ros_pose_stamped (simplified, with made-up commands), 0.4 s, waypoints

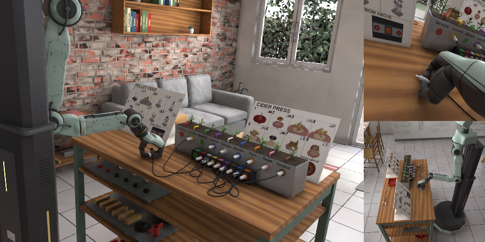R 459 -120 848, 10 22 -97, 82 -58 -5, 2, tips 22 40 129, 24 69 131, 8 53 89, -13 48 79. Base. Camera -738 -1023 1468, 82 50 -28, 54 -84 5
pose: {position: {x: 0.4591, y: -0.1201, z: 0.8476}, orientation: {x: -0.882, y: -0.454, z: -0.098, w: 0.077}}
gripper: {position: 0.0018}
thumb: {thumb_x: 0.0222, thumb_y: 0.0403, thumb_z: 0.1289}
index: {index_x: 0.0243, index_y: 0.0693, index_z: 0.1306}
middle: {middle_x: 0.0083, middle_y: 0.0529, middle_z: 0.0892}
ring: {ring_x: -0.0135, ring_y: 0.0482, ring_z: 0.0794}
base: {forward: 0.0000, left: 0.0000, turn_left: 0.000}

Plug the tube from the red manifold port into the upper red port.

pose: {position: {x: 0.4577, y: -0.1195, z: 0.8452}, orientation: {x: -0.883, y: -0.453, z: -0.096, w: 0.079}}
gripper: {position: 0.0000}
thumb: {thumb_x: 0.0243, thumb_y: 0.0587, thumb_z: 0.1183}
index: {index_x: 0.0275, index_y: 0.0534, index_z: 0.1198}
middle: {middle_x: 0.0083, middle_y: 0.0525, middle_z: 0.0832}
ring: {ring_x: -0.0135, ring_y: 0.0483, ring_z: 0.0734}
